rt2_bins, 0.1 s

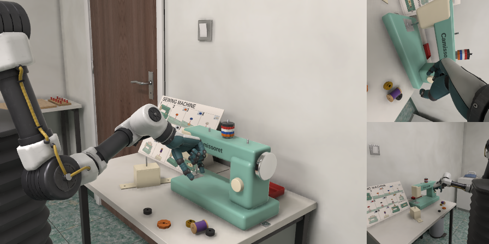R 437 -416 158, -3 -57 -82, 100 -7 0, 28, tips 15 16 125, 15 75 125, 6 43 74, -10 40 66, -21 39 59. Base. Camera -429 -879 559, 84 49 -24, 51 -86 1

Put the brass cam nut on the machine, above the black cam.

0 123 128 114 118 129 118 193 128 128 128 128 128 128 128 128 128 128 128 128 128 128 128 128 128 128
